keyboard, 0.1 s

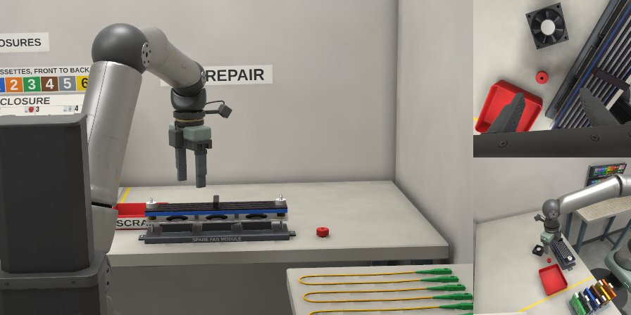R -109 388 1698, 0 100 0, 54 0 -84, 74. Camera 501, 0 20 98, 100 2 0

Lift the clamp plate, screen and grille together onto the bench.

> d13 r1 s16 e7
